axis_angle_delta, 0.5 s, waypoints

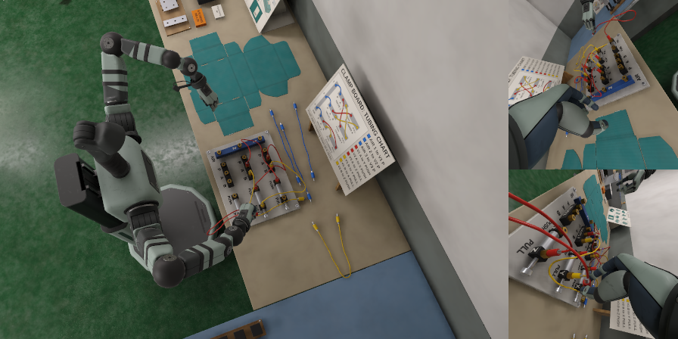R 444 -252 934, 44 -5 -90, 31 95 9, 3, tips 12 28 105, 14 50 106, 5 37 54, -8 35 49. L 421 228 987, -1 0 -100, -45 89 0, 13, tips 12 -22 104, 13 -57 106, 6 -37 62, -8 -34 55. Base. Camera 389 -602 2408, 8 33 -94, 94 -33 -4

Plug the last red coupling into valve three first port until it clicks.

right position: -1.6 8.8 3.0; rotation: 0.47 0.87 -0.15 37.6; gripper: 0.0; thumb: 0.2 1.4 -0.4; index: 0.2 -1.4 -0.5; middle: 0.1 0.0 -0.1; ring: 0.0 0.2 -0.1
left position: 0.0 0.0 0.0; gripper: 1.3; thumb: 0.0 0.0 0.0; index: 0.0 0.0 0.0; middle: 0.0 0.0 0.0; ring: 0.0 0.0 -0.1
base: 0.0 0.0 0.0
